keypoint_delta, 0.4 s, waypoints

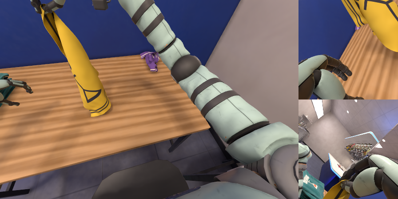R -260 88 336, -67 74 -8, -74 -67 -9, 0, tips 14 41 102, 19 46 105, 4 45 104. L -486 345 254, 6 98 17, -34 18 -92, 46, tips 13 -10 104, 18 -68 105, 3 -69 105. Base. Head -15 45. Camera 1339, 3 80 60, 100 -4 0

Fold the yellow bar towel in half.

R537546517513510500512512500t501511494i498488495m500497498 L499501500501499500502499499t499500500i500501500m500500500 E501500
